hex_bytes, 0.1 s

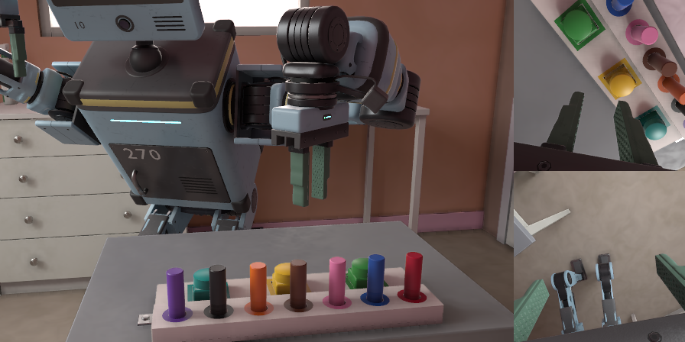R -473 44 911, 0 100 0, -97 0 25, 110. L 71 200 658, 0 100 0, -67 0 -75, 32. Base. Camera 346, 0 25 97, 100 1 0

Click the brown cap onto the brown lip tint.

done
